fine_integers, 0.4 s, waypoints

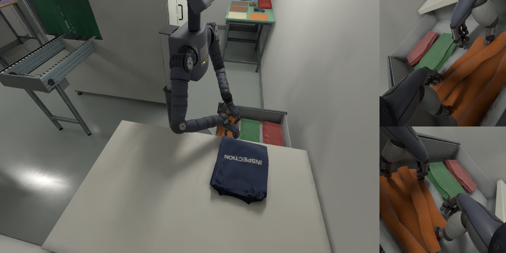R 400 -148 730, -9 -2 -100, 84 54 -8, 42, tips 15 19 124, 21 75 125, 4 76 125, -13 74 122, -28 76 109. L 365 13 719, -9 -1 -100, -98 20 9, 70, tips 15 -4 125, 21 -89 126, 4 -89 126, -12 -90 122, -27 -92 108. Base. Camera 463 -1023 1767, -26 60 -75, 92 39 -1
40002,-14833,73023,-14778,-26907,872,4172,1517,1922,12404,2125,7545,12514,392,7643,12492,-1256,7418,12151,-2769,7569,10938,36488,1300,71868,19337,-23740,-761,7003,1467,-432,12457,2070,-8941,12554,410,-8927,12552,-1238,-8976,12180,-2741,-9179,10830,0,0,0

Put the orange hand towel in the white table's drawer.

39688,-14477,73142,-14561,-27145,797,2515,1569,2794,12333,2124,6930,12493,396,7147,12479,-1255,6977,12149,-2772,7185,10937,36411,1245,71835,19253,-23760,-727,7073,1485,-468,12454,2145,-9037,12566,412,-8925,12560,-1246,-9020,12184,-2720,-9112,10824,9,0,-4
